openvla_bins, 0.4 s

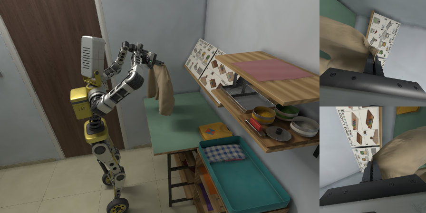R 17 -316 1353, 85 10 52, -32 88 34, 4. L -96 -464 1600, 89 16 42, 34 -85 -39, 3. Base. Camera 1826, -5 -85 -53

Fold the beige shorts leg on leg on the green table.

130 96 109 138 137 113 12 129 96 110 134 137 113 11 128 128 128
